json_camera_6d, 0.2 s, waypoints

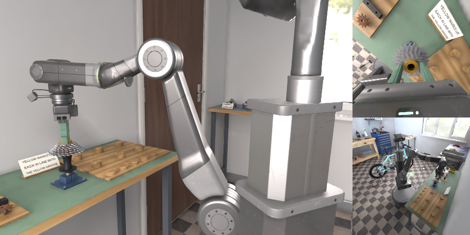R -373 72 861, 0 98 19, -32 -18 93, 47. Base. Camera 381, 0 -98 -19
{"arm": {"position": [-0.373, 0.072, 0.861], "rotation": [-0.949, 0.058, -0.311, -0.316, -0.177, 0.932], "gripper": 0.047}, "base": [0.000, 0.000, 0.000]}

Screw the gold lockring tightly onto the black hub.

{"arm": {"position": [-0.373, 0.072, 0.860], "rotation": [-0.839, 0.102, -0.534, -0.544, -0.157, 0.825], "gripper": 0.047}, "base": [0.000, 0.000, 0.000]}
